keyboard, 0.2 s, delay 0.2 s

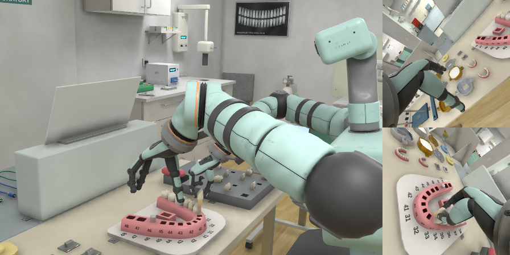R 36 445 1073, 0 100 1, -99 0 -10, 5, tips 13 27 104, 13 52 105, 6 37 53. L -56 289 704, 0 100 0, 86 0 -52, 81, tips 13 10 103, 18 -89 104, 3 -90 105. Base. Camera 556, 1 23 97, 100 -2 0

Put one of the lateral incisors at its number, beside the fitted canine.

R> x5
